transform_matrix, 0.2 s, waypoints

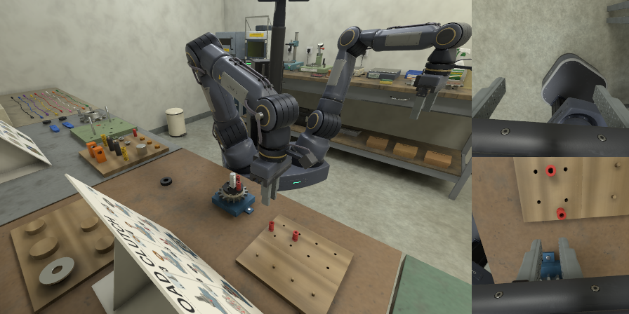R 471 -158 96, 0 -1 -100, 66 -75 0, 20. L 272 420 221, 0 0 -100, 48 -88 0, 110. Base. Camera 893 -303 464, -86 13 -49, 15 99 -1
right matrix: 0.753 0.658 -0.001 0.471 0.658 -0.753 -0.006 -0.158 -0.005 0.003 -1.000 0.096; gripper: 0.020
left matrix: 0.877 0.481 0.003 0.272 0.481 -0.877 0.004 0.420 0.004 -0.002 -1.000 0.221; gripper: 0.110
base: 0.000 0.000 0.000

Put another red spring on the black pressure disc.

right matrix: 0.742 0.670 0.000 0.510 0.670 -0.742 0.000 -0.129 0.000 0.000 -1.000 0.085
left matrix: 0.877 0.481 0.003 0.272 0.481 -0.877 0.004 0.420 0.005 -0.002 -1.000 0.221
